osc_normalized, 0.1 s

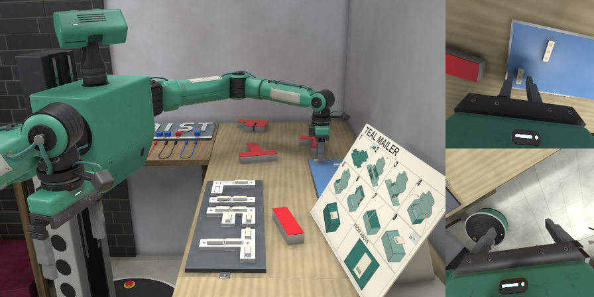R 405 -563 223, 0 0 -100, 0 -100 0, 110. L 653 472 35, 0 0 -100, 27 -96 0, 28. Base. Camera 862 -1034 606, -35 87 -34, 93 35 -4

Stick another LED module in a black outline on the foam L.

[0.000, 0.000, 0.000, 0.000, 0.000, 0.000, -1.00, 0.000, 0.001, -0.023, 0.000, 0.000, 0.000, 0.48, 0.000, 0.000, 0.000]
